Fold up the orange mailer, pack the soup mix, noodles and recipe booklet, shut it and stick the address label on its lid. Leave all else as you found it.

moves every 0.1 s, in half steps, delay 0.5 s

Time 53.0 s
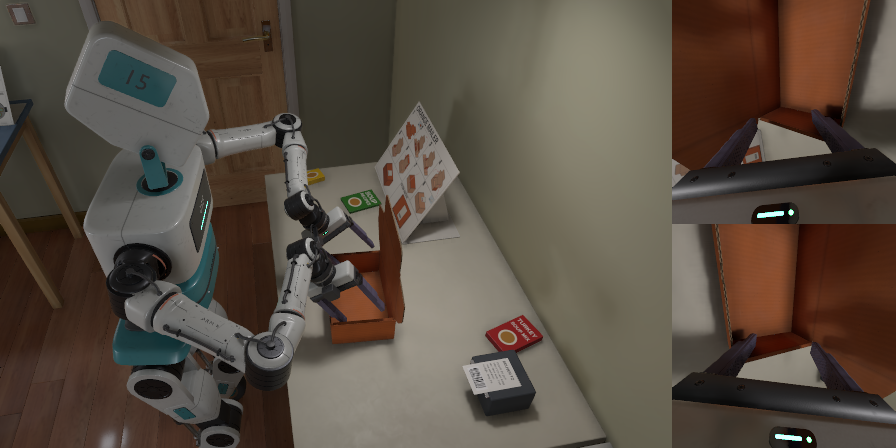C543 R509767451553585500585447499102e463707377 L505767503555582514421557478102e455703568

R463494407508536512500
R461496401508536512500
R457498399508534512500
R453500399508534514500
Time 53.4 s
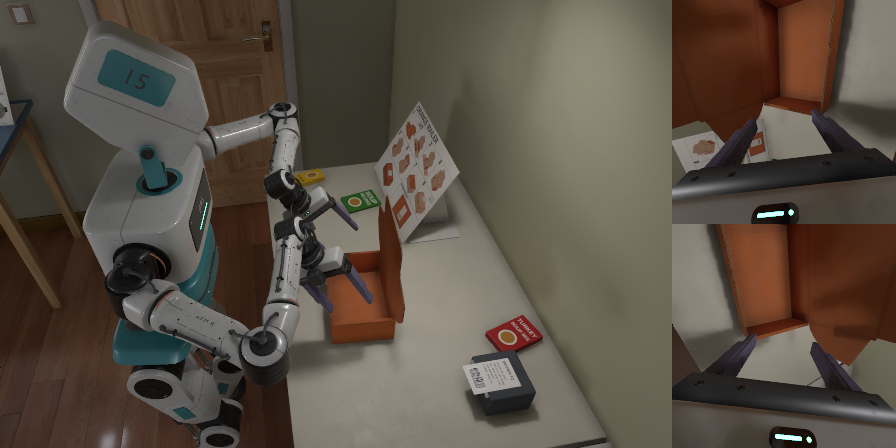C543 R502754447548587495586451486102e463701374 L495754505555583513420556479102e453697572

R451498402508536514500
R449496406508536512500e414488437
R447496410508536512500
R445494416510536512500
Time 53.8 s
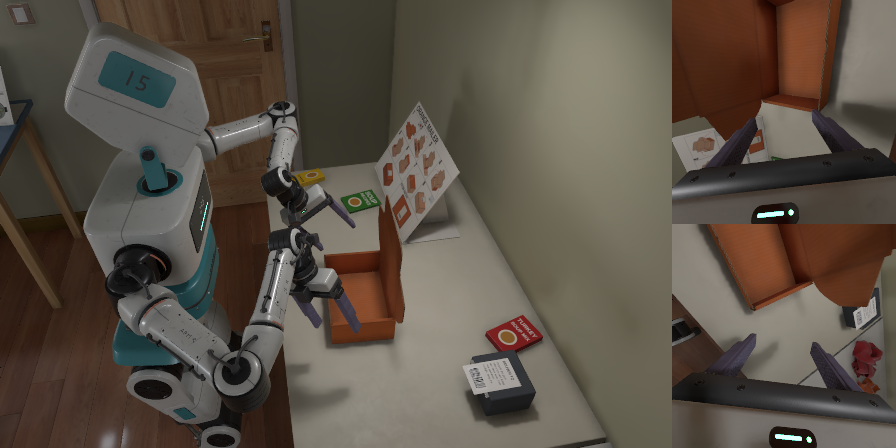C543 R493751425537592489582462456102e453700359 L493753507554583514420556479102e453697572

R443494422510534512500
R444494428508534512500
R442492434508536512500
R444492438508536512500 L500500500
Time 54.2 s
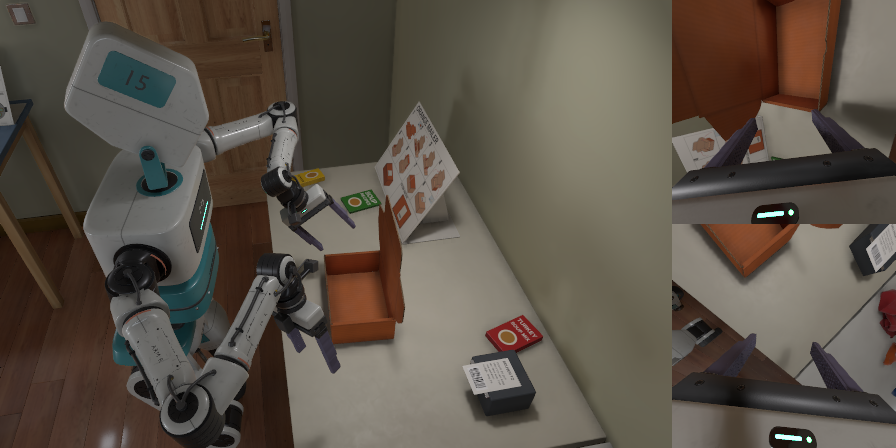C543 R482750403525596488569474433102e434699344 L493753506554583514420556479102e453697572

R446492444508536510500
R446490450508536510500
R447490458508536510500
R449490466506534510500
